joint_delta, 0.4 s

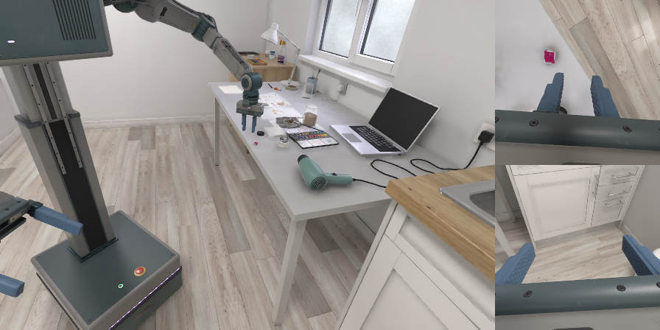R joints -4 23 115 51 -46 145, 575 -253 201, 80 46 -39, 54 -83 13, 110. L joints -30 73 100 67 -63 117, 342 593 65, 0 0 -100, -96 -28 0, 34. Torso joints 811. Camera 953 -298 528, -48 71 -52, 81 59 6

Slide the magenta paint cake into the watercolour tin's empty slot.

R500499499500500499500 L547453482472454469500
